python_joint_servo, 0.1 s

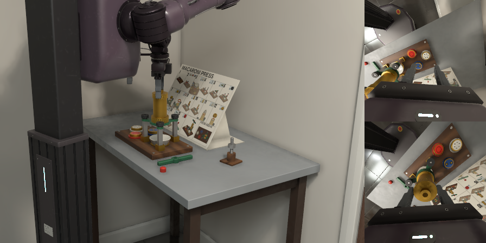R joints 108 13 -108 116 -70 10 67, 350 2 225, 0 0 -100, 82 57 0, 59. L joints 121 49 -124 126 -71 11 -63, 387 202 243, -1 0 -100, 72 70 -1, 47. Torso joints 755. Base. Camera -910 -1163 630, 74 61 -29, 64 -76 2
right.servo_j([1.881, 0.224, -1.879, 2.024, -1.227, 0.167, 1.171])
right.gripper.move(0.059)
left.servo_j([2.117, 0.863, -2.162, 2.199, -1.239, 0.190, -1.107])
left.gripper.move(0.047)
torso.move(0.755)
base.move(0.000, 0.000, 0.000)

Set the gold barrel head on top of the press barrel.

right.servo_j([1.892, 0.226, -1.884, 2.027, -1.220, 0.176, 1.605])
right.gripper.move(0.049)
left.servo_j([2.120, 0.862, -2.160, 2.200, -1.242, 0.193, -1.104])
torso.move(0.754)
